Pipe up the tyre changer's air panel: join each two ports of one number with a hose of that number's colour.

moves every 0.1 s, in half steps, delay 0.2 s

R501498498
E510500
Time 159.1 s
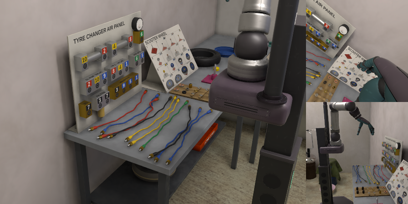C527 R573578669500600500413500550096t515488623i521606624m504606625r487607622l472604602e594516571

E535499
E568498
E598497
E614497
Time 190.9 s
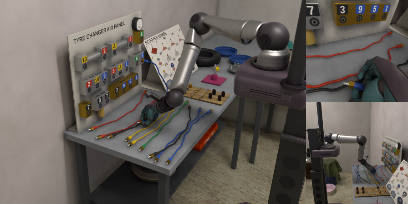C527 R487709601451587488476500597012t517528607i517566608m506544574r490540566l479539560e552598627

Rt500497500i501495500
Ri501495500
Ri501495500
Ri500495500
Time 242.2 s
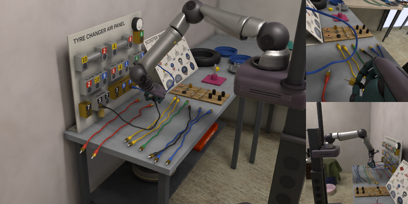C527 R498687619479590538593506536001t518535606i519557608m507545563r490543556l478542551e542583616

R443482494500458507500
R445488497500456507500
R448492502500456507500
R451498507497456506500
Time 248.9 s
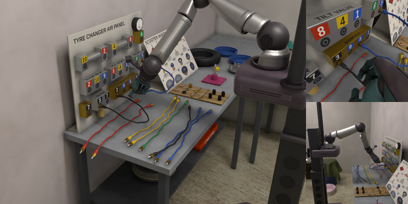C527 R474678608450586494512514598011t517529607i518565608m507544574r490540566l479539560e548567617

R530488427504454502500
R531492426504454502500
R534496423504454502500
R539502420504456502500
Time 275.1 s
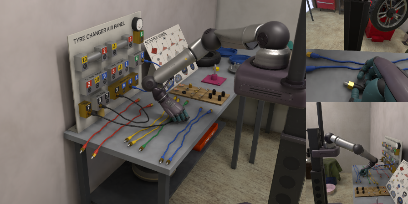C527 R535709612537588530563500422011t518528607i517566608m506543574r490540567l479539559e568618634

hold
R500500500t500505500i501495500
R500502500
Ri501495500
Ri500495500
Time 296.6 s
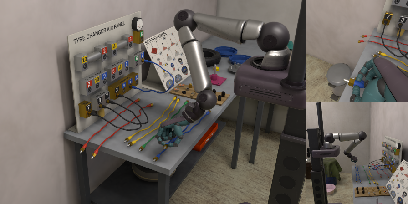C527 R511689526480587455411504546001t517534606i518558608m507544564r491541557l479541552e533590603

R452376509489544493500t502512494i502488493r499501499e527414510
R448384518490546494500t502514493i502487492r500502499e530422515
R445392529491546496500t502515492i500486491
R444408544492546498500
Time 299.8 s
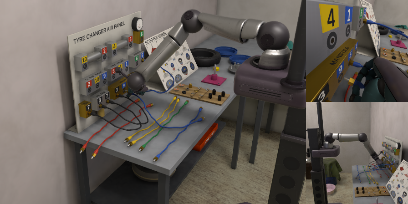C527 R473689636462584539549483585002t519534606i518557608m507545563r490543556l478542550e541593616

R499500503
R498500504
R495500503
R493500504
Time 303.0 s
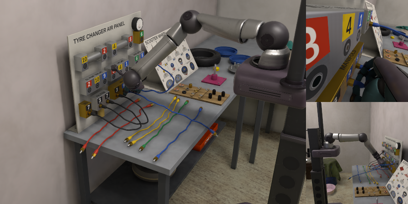C527 R468687639463585538548483586001t518535606i519557608m507545563r490543556l478542550e540593615

R503498501
hold
hold
hold
hold
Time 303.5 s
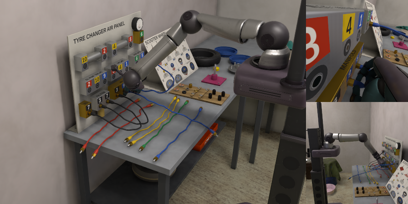C527 R468687639463585538548483586001t518535606i519557608m507545563r490543556l478542550e540593615

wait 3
Rt501511494i502489494
R503498501t500503499i500497499
Rt500499500i500501500
Rt500496501i499503500
Rt500495501i499506500m500500501
Rt500493500i499508499m500499505r500499502l501498503
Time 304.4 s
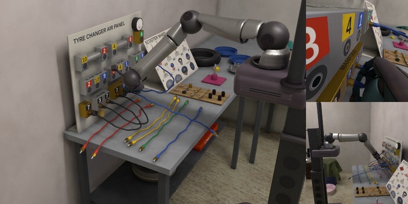C527 R468687639463585538548483586003t518534607i518558608m507545563r490543556l478542550e540593615

Rt500497499i500506499m500498507r500498506l501498506
Ri500502500m500498508r500498504l500498504
Rm500500506r500498506l500499505
Rt500501500m500501504r500499505l500499504
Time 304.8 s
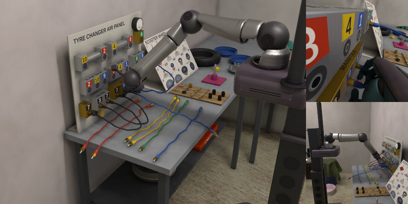C527 R468687639463585538548483586013t518527607i518566607m507544567r490542558l479541553e540593615

Rl501499504
hold
R505496497m500500501r500500502
R516490488500496500500
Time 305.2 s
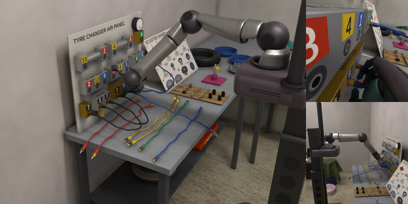C527 R468687639463585538548483586012t518528606i518566608m507544573r490540565l478539559e540593615

R530484480499488498500
R546476471500478496500
R556472470496470493500
R558474469494462490500
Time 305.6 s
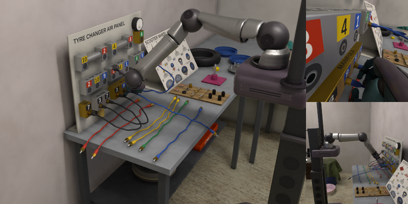C527 R470686637462585537546483587011t518529606i518566608m507544574r490540566l479539560e541591616

R555478475493458488500
R550484478494456485500
R546488483494456485500
R542490485494454485500
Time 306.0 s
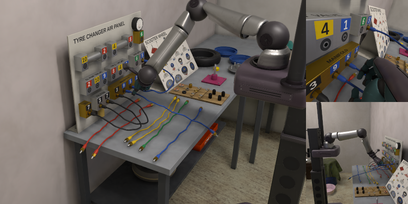C527 R479682632460588527526483595011t518529606i518566608m507544574r490540566l479539560e548580622

R541490488495454484500e547454526
R541492488495454484500
R540492486498456485500
R541494488498456485500
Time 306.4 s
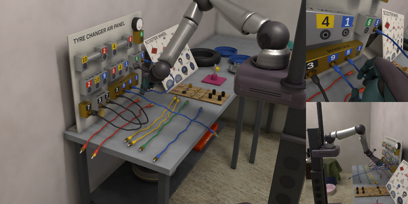C527 R486681629462591514502485599011t518529606i518566608m507544574r490540566l479539560e555571626

R543494487499454487500
R543496487497454488500
R543496487500454488500
R543496487500454488500e546472515
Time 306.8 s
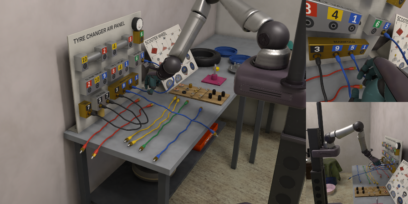C527 R493680626470595503470488595011t518529606i518566608m507544574r490540566l479539560e563564629

R546496487501454490500
R546498487499454491500
R546498487499454491500
R545500486499452491500
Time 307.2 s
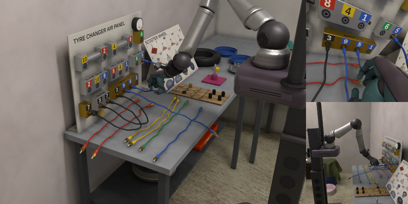C527 R501679623477597495444491583011t518529606i518566608m507544574r490540566l479539560e570558631

R548500486502452492500
R548502484503454494500
R548502484503454494500
R549502481503454494500
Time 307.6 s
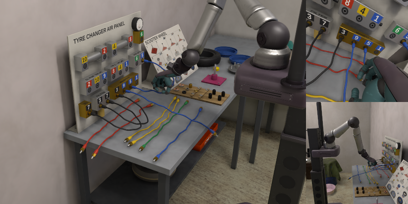C527 R509680620484598490423494563011t518529606i518566608m507544574r490540566l479539560e579555633

R549504481503452494500
R550504478504452495500
R549506476502452496500
R550506475503454498500
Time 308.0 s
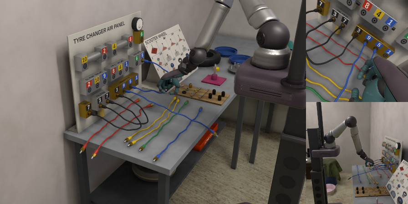C527 R518680617491599489408496539011t518529606i518566608m507544574r490540566l479539560e587554636

R551508473503454498500
R552508470504454500500
R554510469504452500500
R554512469504452500500
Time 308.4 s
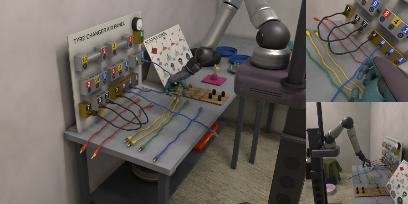C527 R525681614496599490401498515011t518529606i518566608m507544574r490540566l479539560e598556640

R554514469504452500500
R554516469505454501500
R555516468505454501500
R557518467505454504500
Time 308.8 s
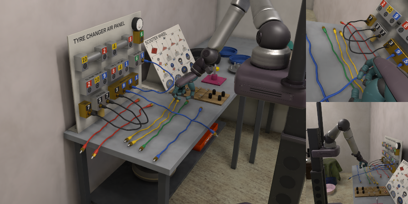C527 R536684608499600492401498483011t518529606i518566608m507544574r490540566l479539560e608561643

R557520467505452504500
R559522466504452507500
R559522466504452507500
R560524468504454507500e566554499
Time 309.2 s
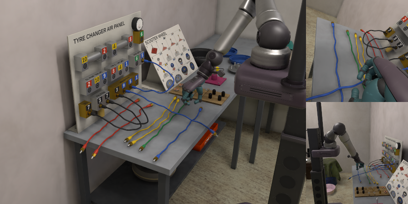C527 R545687603499600495410497456011t518529606i518566608m507544574r490540566l479539560e620569645

R560528468504454507500
R560532468504454507500
R557536467503454505500
R556542470505454504500
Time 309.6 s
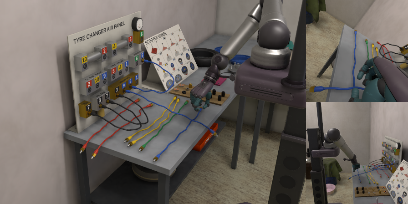C527 R555691598496600497427495432011t518529606i518566608m507544574r490540566l479539560e632579645

R550548471508458502500
R538552478510466501500
R525548483511474498500
R511532491
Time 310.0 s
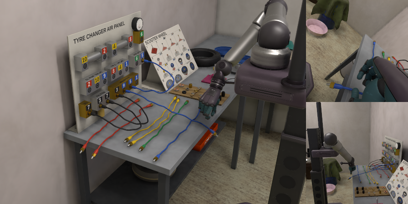C527 R565698593493600499448496415011t518529606i518566608m507544574r490540566l479539560e637587645

R505514497504494500500
hold
hold
hold
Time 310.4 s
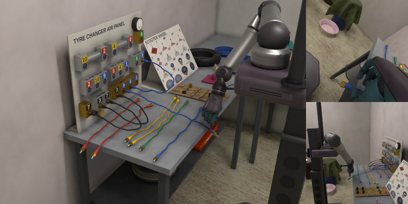C527 R568705591493600503458500409011t518529606i518566608m507544574r490540566l479539560e631589646

hold
hold
R499500498
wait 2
R501500497
hold
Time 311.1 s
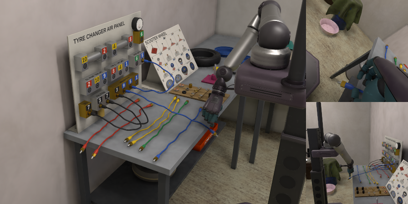C527 R568705591493600503458500409011t518529606i518566608m507544574r490540566l479539560e631589647

hold
R499502498
R499512498
R499526498
R499540498
R499548498499502498500
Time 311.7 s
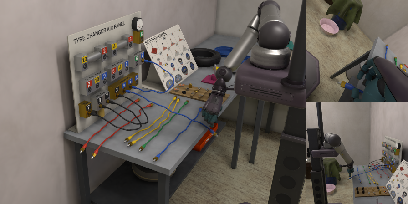C527 R568706591493600503458500409011t518529606i518566608m507544574r490540566l479539560e631589647

R499546498
R500536496
R500522496
hold
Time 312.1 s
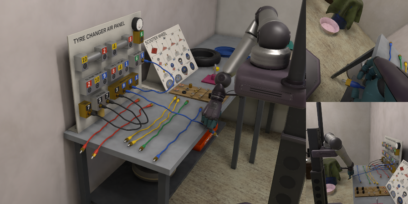C527 R568713591494600503457500410011t518529606i518566608m507544574r490540566l479539560e629596647

hold
hold
Rt500505500i501495500
hold
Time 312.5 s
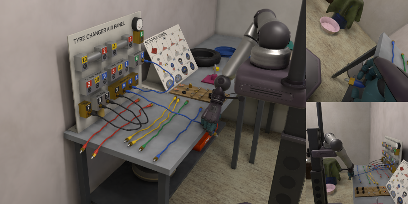C527 R568716590494600503457500410011t518529606i518566608m507544574r490540566l479539560e628598647

Ri500495500
Ri500495500
Rt500501500i500495500
Rt500499500i500499500
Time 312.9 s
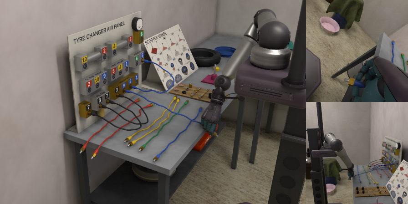C527 R568716590494600503457500410004t518533606i518561608m507544574r490540566l479539560e628598647

Rt500505497i501494496m500500499r500500499l500500499
Rt501512494i502488493m500500497r500500497l500500497
Rt502516492i503485491l501500497
Rm500500497r500500497
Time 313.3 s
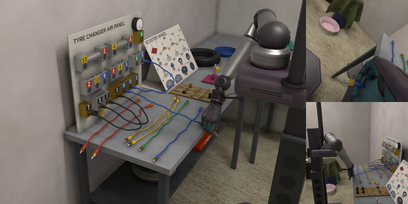C527 R568716590494600503457500410003t518533606i518558608m507544574r490540566l479539559e628598647

Ri503485491m500500497r500500497l501501497
Rm500500497r500500497
Rm500500497r500500497
Rm500500497r500500497l500500498
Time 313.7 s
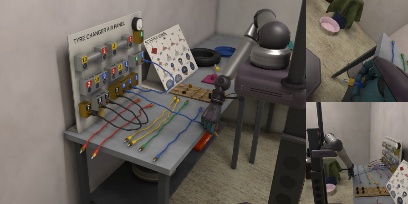C527 R568716590494600503457500410001t518534606i519557608m507544569r490540562l479539555e628598647

hold
Rt501515491m500500497r500501497l500500498
R499496498
R496482500497504499500
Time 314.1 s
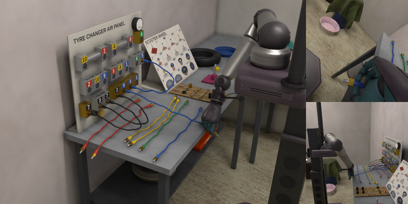C527 R568716590494600503457500410001t518534606i519557608m507544566r491540559l479540553e628598647

R487462501495508499500m500501498r499501499l500501499
R467440503491520496500
R447428505488530495500
R430426506488538495500r500502499l500501499
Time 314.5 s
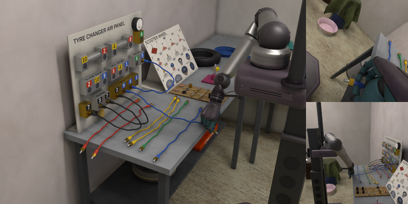C527 R566712590495600501454498411001t518535606i519557608m507544563r490541557l479540551e629597647

R421432507489544497500
R418440506489546497500
R417448504490548499500
R418452506490546499500
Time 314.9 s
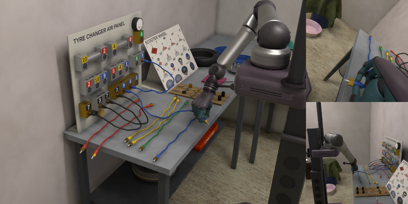C527 R554700591497600495435494424001t518535606i519557608m507545563r490543556l478542551e626589648

R420454505491546501500
R423456503491546501500
R427458501493548500500
R429462502492548498500
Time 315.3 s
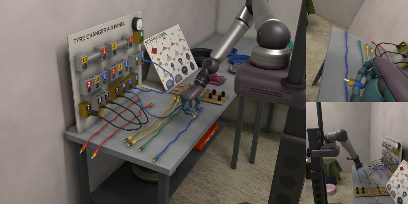C527 R542692592496599491419492443001t518535606i519557608m507545563r490543556l478542550e616580648

R430464503492548498500
R435466503491546501500
R439466503491546501500
R441468502491546501500
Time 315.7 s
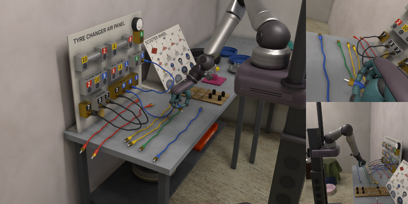C527 R527685593494599486404490472001t518535606i519557608m507545563r490543556l478542550e602570646

R444470503493546500500
R445472502493546500500
R447474501493546500500
R447474501491548501500
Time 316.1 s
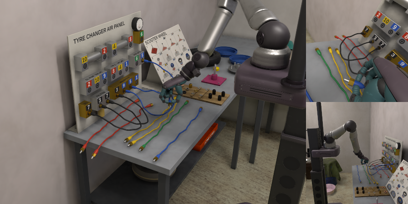C527 R516679593490598483401490500001t518535606i519557608m507545563r490543556l478542550e590563641

R449474500491548501500
R450476501491548501500
R452476500491546501500
R453478499491546501500
